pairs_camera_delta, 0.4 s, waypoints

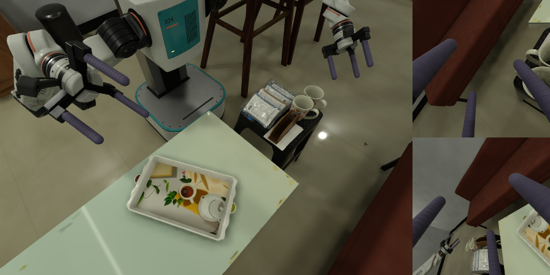R -157 -49 357, 82 53 -20, -57 77 -29, 116. L 542 -241 697, 15 98 -11, -93 18 32, 105. Camera 742, -3 -51 -86

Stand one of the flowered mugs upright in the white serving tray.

R: position x=+0 y=+1 z=+0 | L: position x=-30 y=-11 z=+51 rotation rx=+21.0 ry=+13.8 rz=+13.1
